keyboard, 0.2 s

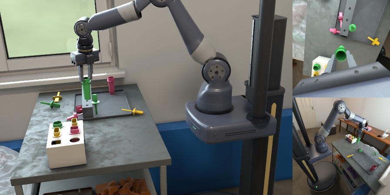R -281 449 1412, -9 99 11, 76 0 64, 32. Base. Camera 683, -2 36 93, 100 4 0

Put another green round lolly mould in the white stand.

> a1 r4 s48 q5 x7
